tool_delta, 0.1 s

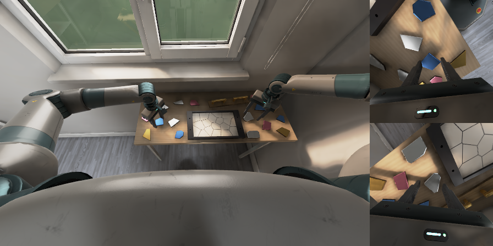R 420 657 405, 0 100 0, -79 0 62, 74. L -162 666 362, 0 100 0, -51 0 -86, 62. Base. Camera 700, 0 88 47, 100 0 0

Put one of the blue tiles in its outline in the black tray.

R500500500 L521488474500500514491 B500500500
